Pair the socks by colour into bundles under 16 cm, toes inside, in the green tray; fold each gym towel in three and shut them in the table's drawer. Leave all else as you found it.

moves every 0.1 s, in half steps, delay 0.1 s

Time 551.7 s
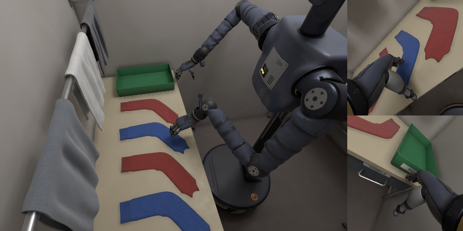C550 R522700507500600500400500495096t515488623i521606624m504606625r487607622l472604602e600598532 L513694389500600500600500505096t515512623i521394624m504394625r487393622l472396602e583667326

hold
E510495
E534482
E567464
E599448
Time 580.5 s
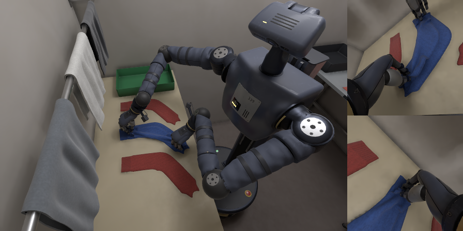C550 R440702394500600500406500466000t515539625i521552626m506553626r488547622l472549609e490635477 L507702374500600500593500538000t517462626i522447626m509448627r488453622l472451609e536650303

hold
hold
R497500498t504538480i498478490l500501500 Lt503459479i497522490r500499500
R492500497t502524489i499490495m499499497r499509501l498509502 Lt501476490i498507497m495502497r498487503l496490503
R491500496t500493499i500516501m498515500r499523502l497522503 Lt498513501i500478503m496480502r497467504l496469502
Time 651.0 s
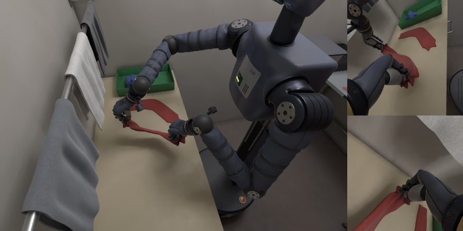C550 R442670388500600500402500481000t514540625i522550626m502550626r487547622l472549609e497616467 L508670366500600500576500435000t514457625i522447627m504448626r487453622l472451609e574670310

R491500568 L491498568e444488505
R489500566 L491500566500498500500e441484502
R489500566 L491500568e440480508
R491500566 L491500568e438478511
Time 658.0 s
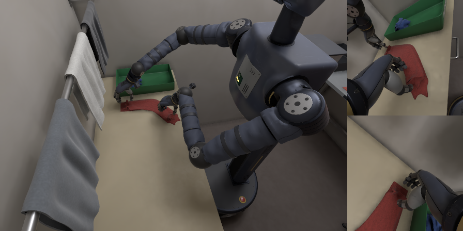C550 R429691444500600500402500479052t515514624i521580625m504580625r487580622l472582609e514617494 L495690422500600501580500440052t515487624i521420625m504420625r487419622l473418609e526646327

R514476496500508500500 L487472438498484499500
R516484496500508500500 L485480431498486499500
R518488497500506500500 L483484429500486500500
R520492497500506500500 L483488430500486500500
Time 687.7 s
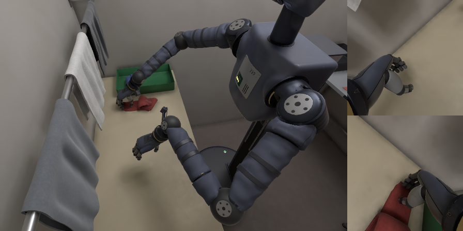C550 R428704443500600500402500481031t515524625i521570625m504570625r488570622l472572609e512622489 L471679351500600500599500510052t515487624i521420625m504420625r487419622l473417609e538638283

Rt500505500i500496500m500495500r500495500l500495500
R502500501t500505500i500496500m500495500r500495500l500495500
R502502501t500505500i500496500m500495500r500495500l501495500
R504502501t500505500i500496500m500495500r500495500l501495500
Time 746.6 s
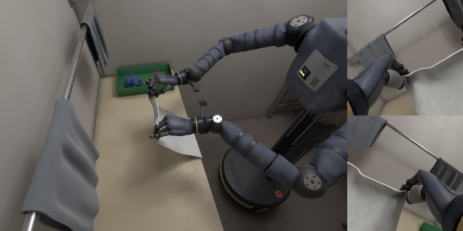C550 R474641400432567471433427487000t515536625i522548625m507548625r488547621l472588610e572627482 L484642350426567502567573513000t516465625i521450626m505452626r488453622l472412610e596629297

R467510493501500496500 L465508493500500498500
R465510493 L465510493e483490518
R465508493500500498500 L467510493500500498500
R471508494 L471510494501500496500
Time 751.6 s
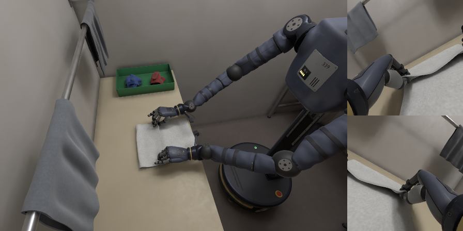C550 R475699403434569471431429487000t515536625i522548625m507548625r488547621l472588610e586653459 L485699353428569502569571513000t516465625i521450626m505452626r488453622l472412610e601650321

hold
hold
R502500500 L504500501
R506500501 L508500501
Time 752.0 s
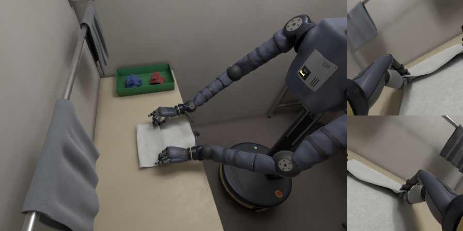C550 R475699403434570471431429487000t515536625i522548625m507548625r488547621l472588610e586654459 L485699353428569502569571513000t516465625i521450626m505452626r488453622l472412610e601650320

R516502504e520516505 L514500502
R520502505e525520507 L518500504
R518502502e517514508 L516502502
R510498503 L510502501
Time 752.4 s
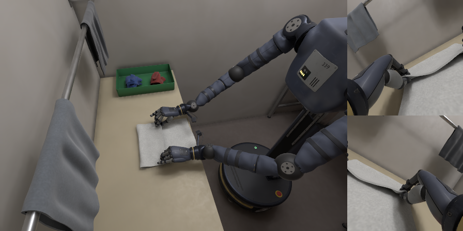C550 R479699403434570471431429487000t515536625i522548625m507548625r488547621l472588610e590656460 L488699354428570502569571513000t516465625i521450626m505452626r488453622l472412610e603651319

R504500501
L502500500
hold
hold
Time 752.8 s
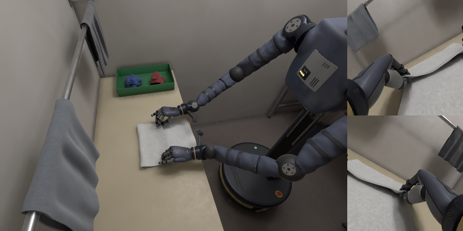C550 R479699404434570471431429487000t515536625i522548625m507548625r488547621l472588610e591657461 L489699354428570502569571513000t516465625i521450626m505452626r488453622l472412610e604652318

Ri496480490 L500500500t504463482
Rt503528487i497487494m498495496r499504501l500495501 Lt502471488i498514494m499505496r499496500l500505501
Rt501510496i499503500m498505499r498514503l501489501 Lt500489496i499499498m499493499r499489500l500513501
Rt500497499i499513500m499510499r499512500l501483500 Lt499503500i501489500m500490499r499487501l501518500
Rt500493500i496515500m499513500l501487498 Lt500506500i502486501m501487500r500488500l501513499
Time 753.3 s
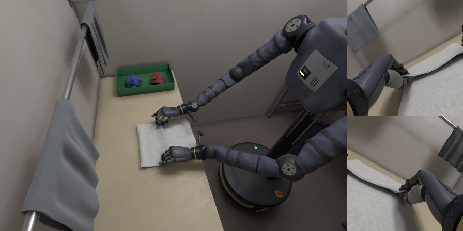C550 R479699404434570471431429487000t515537624i525549625m505550625r487552623l472580612e591657461 L489699354428570502569571513001t515464624i519448626m503449625r487449622l472419611e604652318

Rt500491501i497513499m499513501r501502498l501489497 Lt500508500i501489499m500489500l501507498
Rt500495501i498506500m499506501r500505500l499500499 Lt500504500i500496499m500495500r500496499l500503499
Rt500499500i500501500r501504500l500500499 Li500501499r500498500l500502499
Ri501498501m500499500r500503500 Lt500499500
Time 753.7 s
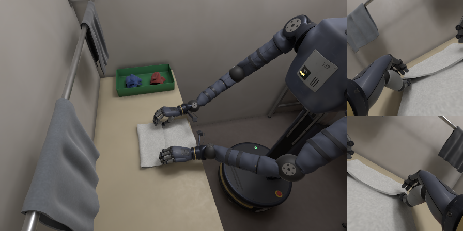C550 R479699404434570471431429487020t515530624i520565625m504564625r487561621l473565610e591657461 L489699354428570502569571513020t515470624i521435625m504435625r487438621l473433609e604652318

Rt500501500
Ri500499500
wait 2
R504498501t500492500i500508500m500508500r500509500l500508500 L504498501t500510500i500490500m500491500r500490500l500490500
R512496502t500483500i500517500m500515500r500514500l500513500 L512496502t500518500i500482500m500485500r501486500l500483500
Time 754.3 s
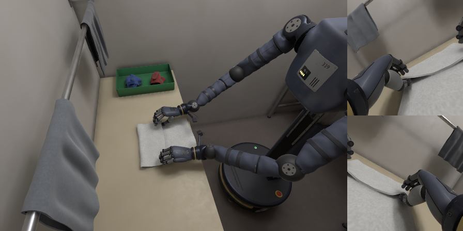C550 R479699404434570471431429487018t515530624i521563625m504564625r487563621l473566609e591657461 L489699354428570502569571513018t515469624i521437625m504436625r487437622l473434609e604652318

R522494505t500476500i500523500m500520500r500521500l499523500 L522494503t500525500i500476500m500479500r501480500l500477499
R529492506t500478500i500522500m500522500r501517501l500521498 L529492506t500521500i500480500m500481501r500478500l500481498
R537490507t500481499r500516500l500513497 L537492507t500519500m500486500
R541492510t500484499 L541492508t500517499
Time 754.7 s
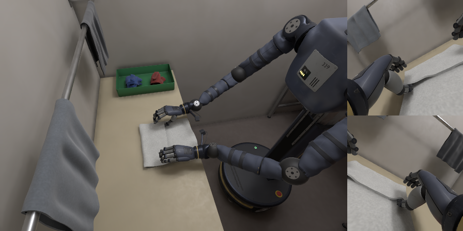C550 R484698404434569471431429487060t515511625i521587626m504586625r487585622l472591609e596660464 L493698355428569502569571513061t515489624i521412625m504414625r488414622l472409608e607653315

R541490510500500502500t500486498 L541490508500500502500t499515498e524506473
R541486510499500506500t500489498 L541488508499500504500
R541482510499500508500t500492498 L541484508499500506500t500508498
R539478511499500508500 L540480505499500508500t500504499
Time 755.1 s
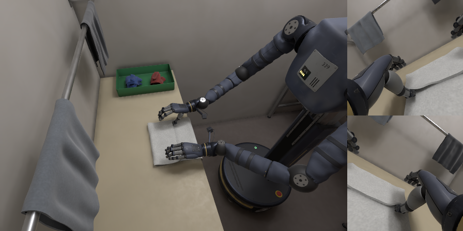C550 R493695406433568471432428487082t515496624i521593626m504593625r487594622l473591608e604663470 L502695356427568502568572513082t515504624i521407625m504407625r487406622l472405607e613655309

R537476511499500508500t499503501 L540478503499500508500t500497501
R537478511499500508500t499507502 L540478505499500508500t500493501
R539484511497500508500e531502526 L540484505497500508500t500493501
R543490512497500508500 L542490506497500510500
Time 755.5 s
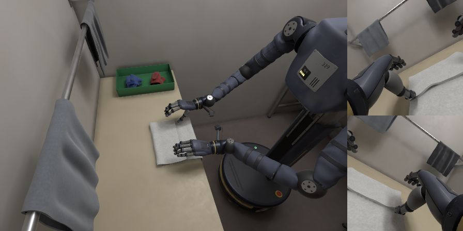C550 R501690409429564471437424487082t515496624i521593625m504593625r487594622l473591608e611665476 L511690357423564501564576513082t515504624i521407625m504407625r487406622l472405607e619656305

R543496510499500510500 L544496506499500510500
R543500512499500510500 L545500508499500510500e521506491
R543504510499500510500 L545504508499500510500
R543506510499500510500 L543506508499500510500
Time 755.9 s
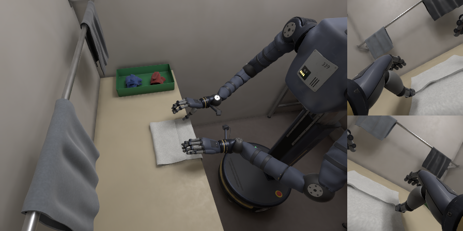C550 R510688411425558470442419489079t514499625i521593625m504593625r487594622l473591608e619665482 L521688359419558500558581511078t515500624i521407625m504407625r487406622l472405607e624658302

R543508510497500508500 L543508508499500508500
R543510510497498508500 L543510508499500508500
R537512509499500508500 L537512507499500508500
R531512506499500508500 L531512506499500506500
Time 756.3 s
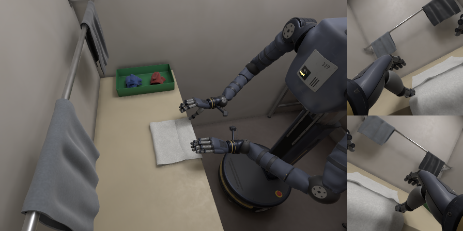C550 R520690414421553469448415490079t514499625i521593625m504593625r487594622l473591608e625664487 L531690360415553499552585510078t515500624i521407625m504407625r487406622l472405607e630660302

R522508505 L522510503499500504500
R512506504500500502500 L514506502499500504500
R506504501
hold
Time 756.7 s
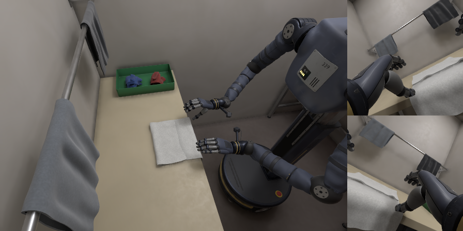C550 R525691415419549468451413490079t514499625i521593625m504593625r487594622l473591608e627664489 L536691361413549499549587510078t515500624i521407625m504407625r487406622l472405607e633661302

hold
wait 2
R500498500
Re502508502 Le495504493
Re503514505 Le495510491
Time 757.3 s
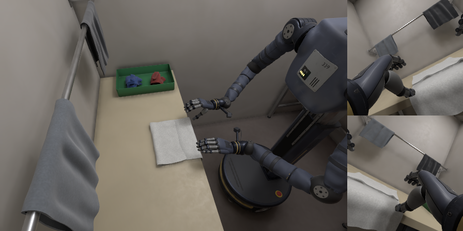C550 R525691415419549468451413491079t514499625i521593625m504593625r487594622l473591608e627664489 L536691361413549499549587510078t515500624i521407625m504407625r487406622l472405607e633661302

Re505518505 Le499514490
Re505520505 Le501516490
Re505524505 Le501520490
R500498500e505528505 L500498500e501524490
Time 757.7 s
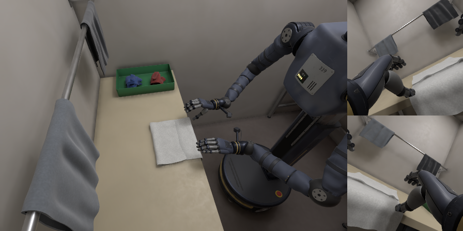C550 R525692415419549468451413491079t514499625i521593625m504593625r487594622l473591608e628668490 L536692361413549499549587510078t515500624i521407625m504407625r487406622l472405607e632664300

Re507530505 Le502526488
Re507534505 Le500528488
Re505536505 Le500530488
Re505538505 Le500532488
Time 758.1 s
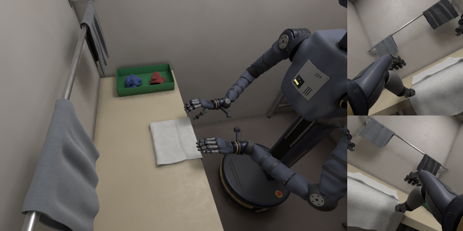C550 R525692415419549468451413490079t514499625i521593625m504593625r487594622l473591608e629674491 L536692361413549499549587510078t515500624i521407625m504407625r487406622l472405607e632670298

Re503538505 L500498500e497532490
R500498502e503538505 Le497532490
Re501536506 Le497532490
Re497536506 Le497532492
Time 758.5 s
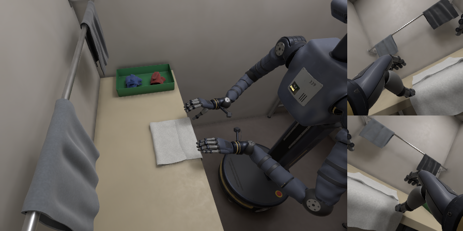C550 R525691415419549468451413490079t514499625i521593625m504593625r487594622l473591608e630683492 L536691361413549499549587510078t515500624i521407625m504407625r487406622l472405607e632677296

Re493534507 Le495532491
Re491534509 Le495532493
Re488532511 Le495532493
Re486530512 Le493532493
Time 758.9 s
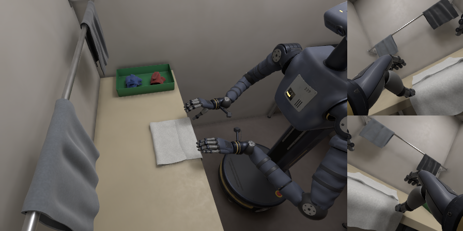C550 R525691415419549468451413490079t514499625i521593625m504593625r487594622l473591608e629691493 L536691361413549499549587510078t515500624i521407625m504407625r487406622l472405607e631685294

Re482528512 Le493532493
Re482528514 Le493532495
Re480528513 L500500500e491532495
R500500500e480526511 Le491532495
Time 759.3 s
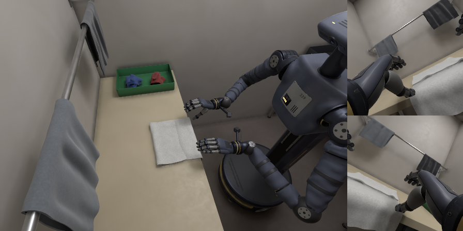C550 R525691415419549468451413490079t514499625i521593625m504593625r487594622l473591608e625697496 L536691361413549499549587510078t515500624i521407625m504407625r487406622l472405607e629692293

Re485522510 Le492526497
R500500500e487516506 L500502500e494520497
Re491512505 Le494514497
hold
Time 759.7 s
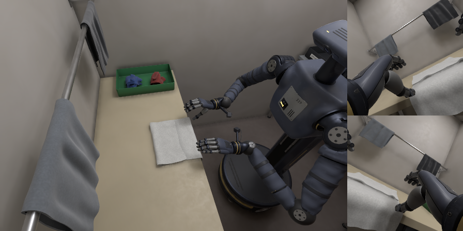C550 R525691415419549468451413490079t514499625i521593625m504593625r487594622l473591608e622702498 L536692361413549499549587510078t515500624i521407625m504407625r487406622l472405607e627698292

Re495506503 Le498508500
hold
hold
hold
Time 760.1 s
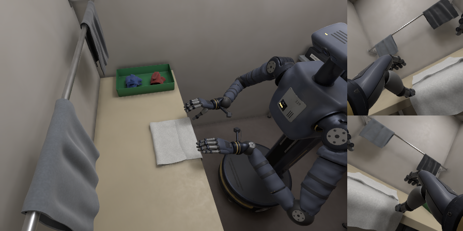C550 R525691415419549469451413490079t514499625i521593625m504593625r487594622l473591608e620703499 L536692361413549499549587510078t515500624i521407625m504407625r487406622l472405607e626699292

hold
R508506501499500504500 L508504503500500502500
R516510502499500508500 L516510504497500506500
R527516508496500512500 L529516506496500512500
R539522511496500518500e566520493 L539522509498500518500
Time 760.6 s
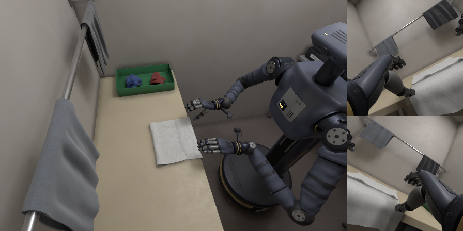C550 R527692415418547468453412491079t514499625i521593625m504593625r487594622l473591608e624704498 L537692362412547499547588509078t515500624i521407625m504407625r487406622l472405607e628700292

R547530512497502524500e556506506 L547528512497500524500
R549536513496502526500e538492517 L551534513494500527500
R545538510494500529500 L545538512494500529500
R537540509494500531500 L535540509494500531500
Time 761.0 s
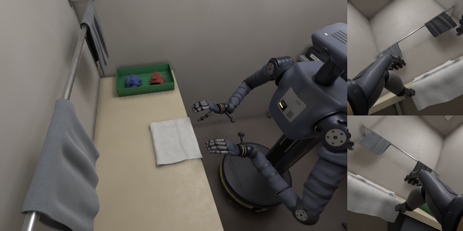C550 R536698418411532468468405494079t514499625i521593625m504593625r487594622l473591608e635706499 L547698364405531497531595506078t515500624i521407625m504407625r487406622l472405607e635704293

R522540505493498533500 L522540505493500533500
R508540501493498533500 L508542503493500533500
R500538500493500533500 L500542502494500531500
R498538500493500533500 L500540500494500531500
